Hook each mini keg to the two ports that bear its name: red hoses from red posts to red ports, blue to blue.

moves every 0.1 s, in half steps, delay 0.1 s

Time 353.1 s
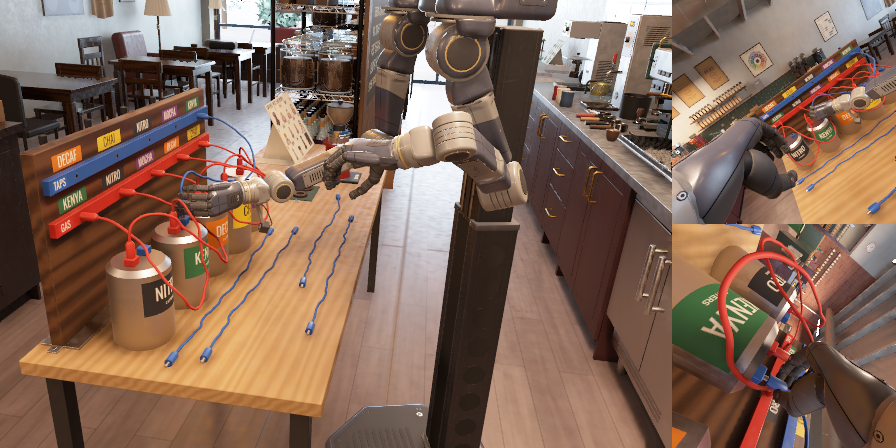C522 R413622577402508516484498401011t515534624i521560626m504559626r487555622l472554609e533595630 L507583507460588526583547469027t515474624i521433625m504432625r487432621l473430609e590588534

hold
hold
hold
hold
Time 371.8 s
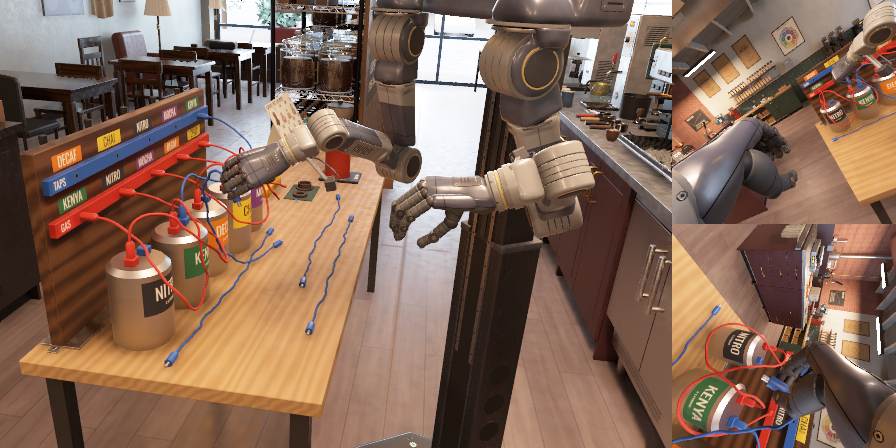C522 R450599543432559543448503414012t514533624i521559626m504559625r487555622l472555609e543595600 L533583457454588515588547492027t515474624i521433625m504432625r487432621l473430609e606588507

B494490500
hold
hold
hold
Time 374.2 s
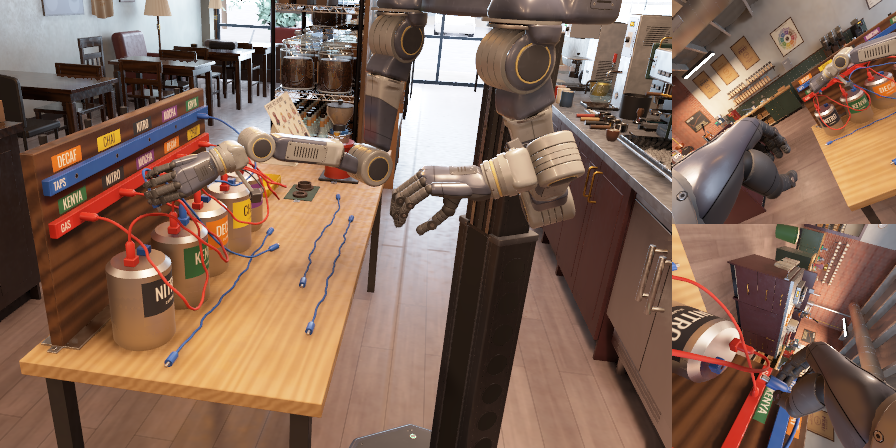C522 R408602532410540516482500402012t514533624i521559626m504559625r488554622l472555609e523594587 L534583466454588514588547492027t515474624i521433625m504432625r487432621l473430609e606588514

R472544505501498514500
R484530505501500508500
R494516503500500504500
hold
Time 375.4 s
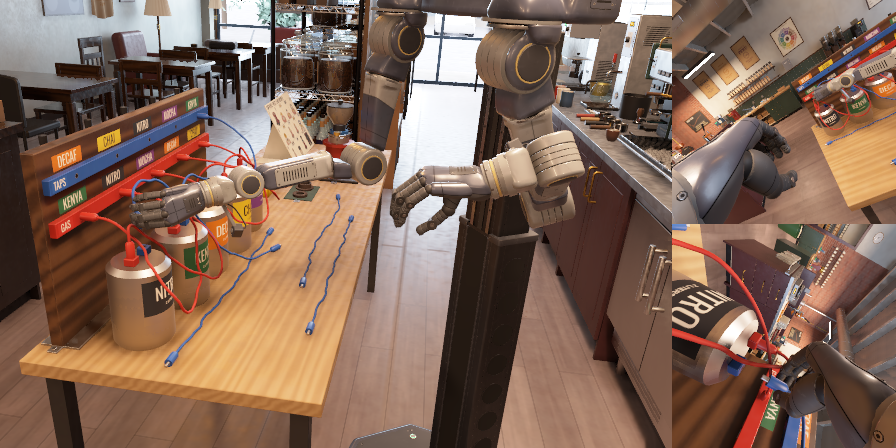C522 R401614532404521516484499401012t514533624i521559626m504559625r488554622l472555609e521594588 L534583466454588514588547492027t515474624i521433625m504432625r487432621l473430609e606588514

R508528501501500516500
R504522500
R502518500
R502516502502498500500
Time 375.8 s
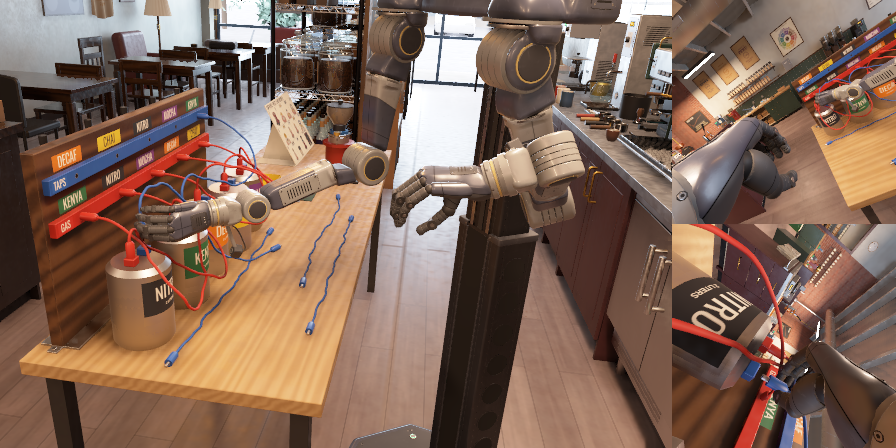C522 R402619532402508516484498401012t514533624i521559626m504559625r488554622l472555609e521594587 L534583466454588514588547492027t515474624i521433625m504432625r487432621l473430609e606588514

R502516500
R502516500
R502516500500500498500
R502516502498500498500
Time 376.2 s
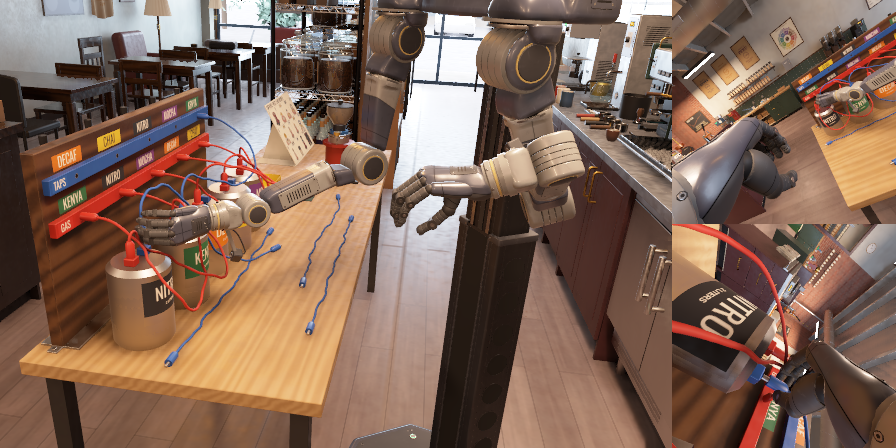C522 R402621532401507515485498401012t514533624i521559626m504559625r488554622l472555609e521594588 L534583466454588514588547492027t515474624i521433625m504432625r487432621l473430609e606588514

R502514502498500498500
hold
hold
R502508500502500498500
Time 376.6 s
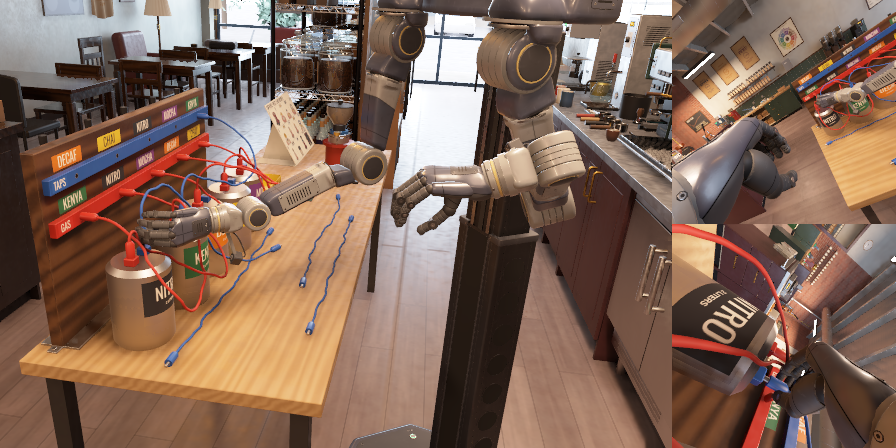C522 R402622533401507515484495401012t514533624i521559626m504559625r487554622l472555609e520594588 L534583466454588514588547492027t515474624i521433625m504432625r487432621l473430609e606588514

R502506498
R502504498500500500500
R502498500
R502482500502498498500
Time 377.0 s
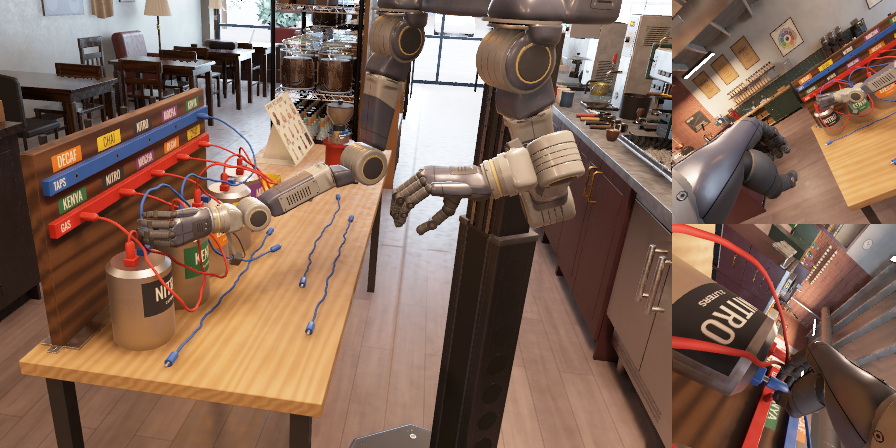C522 R402622532401506515484494401012t514533624i521559626m504559625r487554622l472555609e520594587 L534583466454588514588547492027t515474624i521433625m504432625r487432621l473430609e606588514

R500466502501498494500
R499460506501500486500
R497460510502500478500
R497464514501500472500
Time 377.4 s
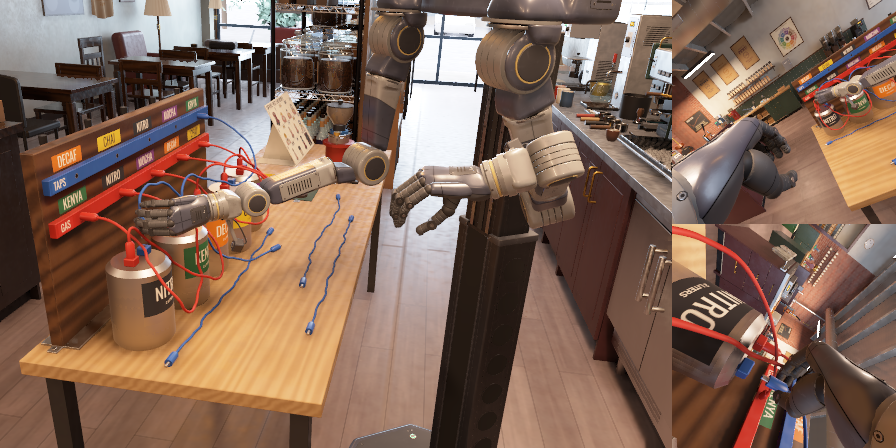C522 R402616533402512515485496401012t514533624i521559626m504559625r487554622l472555609e522594589 L534583466454588514588547492027t515474624i521433625m504432625r487432621l473430609e606588514

R497470516501500472500e487498511
R499480510501500484500e492498501
Re496500500
hold
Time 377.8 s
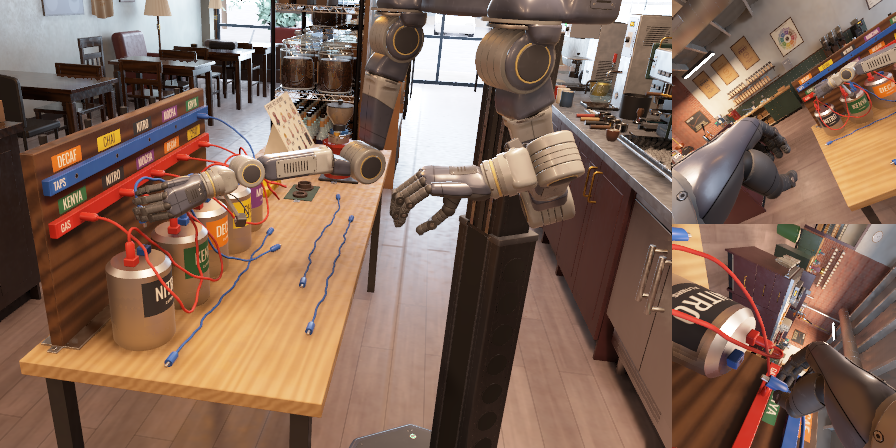C522 R402611535405529514485500401012t514533624i521559626m504559625r487554622l472555609e520594592 L534583466454588514588547492027t515474624i521433625m504432625r487432621l473430609e606588514

hold
hold
hold
R502500504
hold
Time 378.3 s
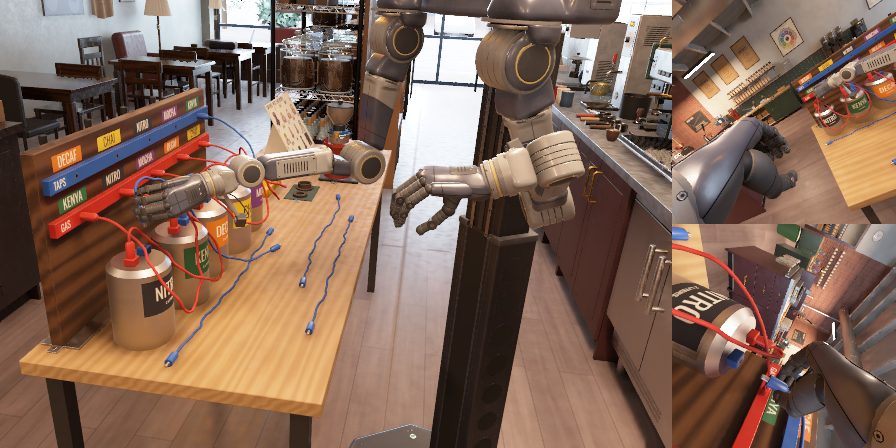C522 R402611535405529515485500401012t514533624i521559626m504559625r487554622l472555609e520594592 L534583466454588514588547492027t515474624i521433625m504432625r487432621l473430609e606588514

hold
hold
R504514496503500512500
R505528491504500522500
R507536489504500526500
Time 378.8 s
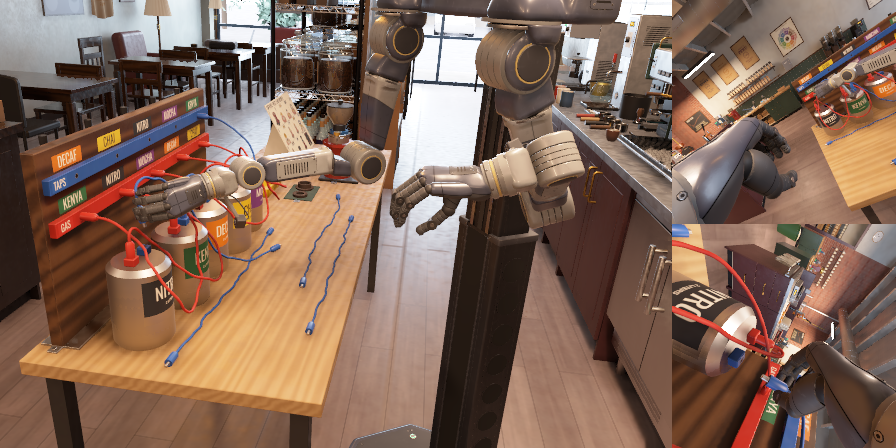C522 R402612535405526515484500401012t514533624i521559626m504559625r487554622l472555609e521594592 L534583466454588514588547492027t515474624i521433625m504432625r487432621l473430609e606588514

R505534489504500526500
R505526493501500516500
R502518500501500506500
R502516502
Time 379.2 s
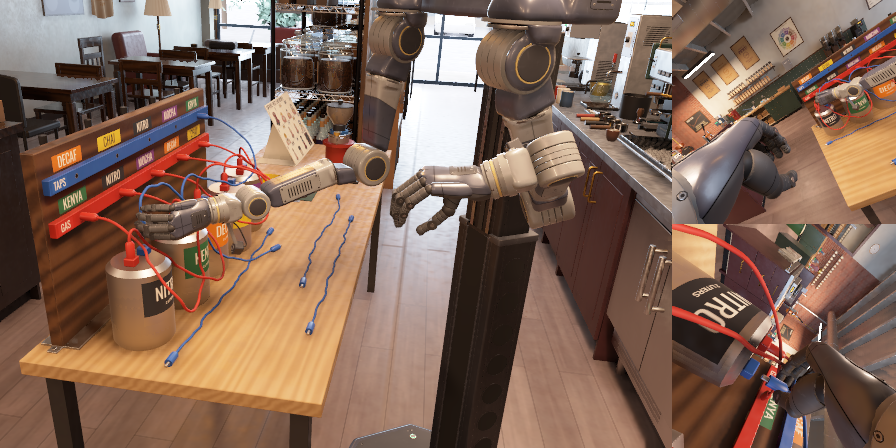C522 R402618533402509516484499401012t514533624i521559626m504559625r487554622l472555609e522594588 L534583466454588514588547492027t515474624i521433625m504432625r487432621l473430609e606588514

R502514502
R502514500
R502514500
R502514502498500498500
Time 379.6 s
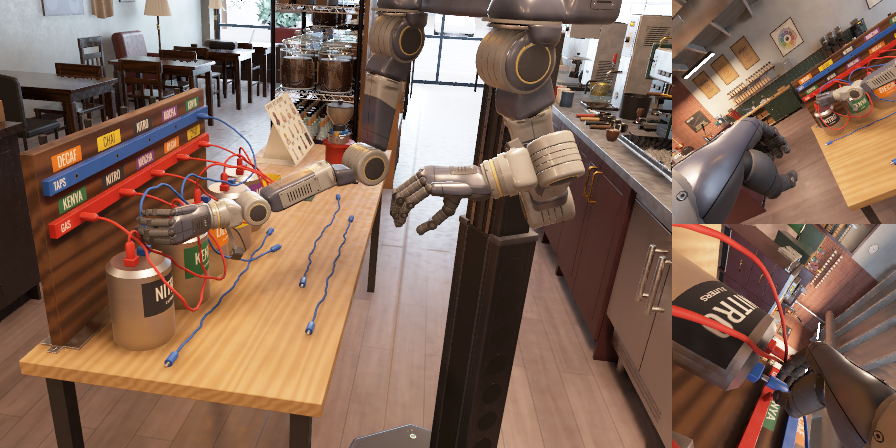C522 R402621533402508516484499401012t514533624i521559626m504559625r487554622l472555609e521594587 L534583466454588514588547492027t515474624i521433625m504432625r487432621l473430609e606588514

R502514502496500498500
hold
hold
hold
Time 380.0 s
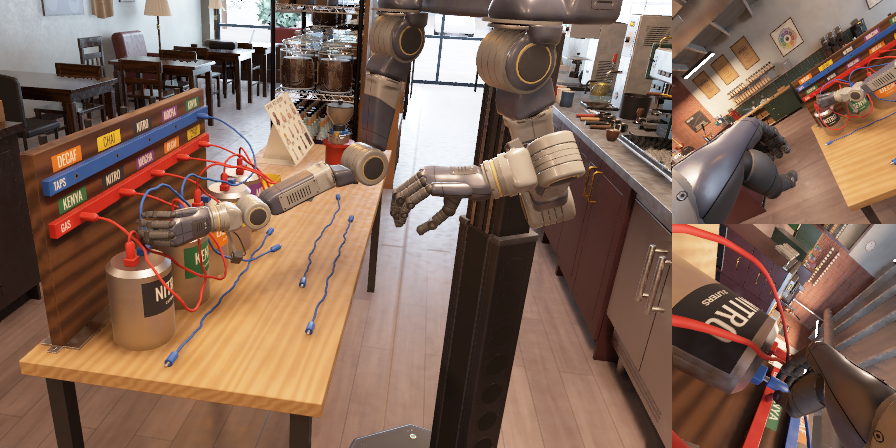C522 R402622533402508516484496401012t514533624i521559626m504559625r487554622l472555609e521594587 L534583466454588514588547492027t515474624i521433625m504432625r487432621l473430609e606588514

hold
R502512502
R502510502
R502508500
hold
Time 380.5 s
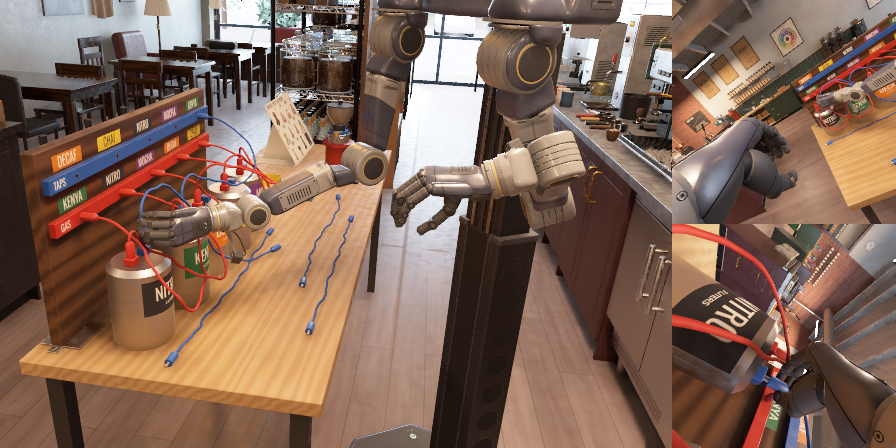C522 R402622533402508515484496401012t514533624i521559626m504559625r487554622l472555609e521594587 L534583466454588514588547492027t515474624i521433625m504432625r487432621l473430609e606588514

R502506502
R502504504
hold
R502502502
